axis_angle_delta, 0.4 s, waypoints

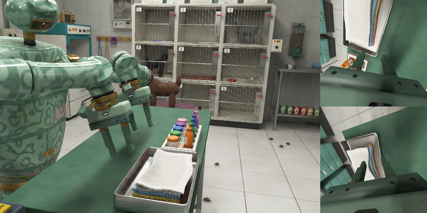R 520 -174 136, 32 2 -95, -95 -5 -32, 44. L 505 32 141, 31 0 -95, -95 -6 -31, 47. Base. Camera 801 -824 430, -26 94 -24, 96 27 3

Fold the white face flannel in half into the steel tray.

right position: -5.6 2.7 3.2; rotation: -0.03 1.00 -0.03 9.4; gripper: 8.5
left position: -5.6 5.2 2.9; rotation: -0.02 1.00 -0.04 9.4; gripper: 8.7
base: 0.0 0.0 0.0
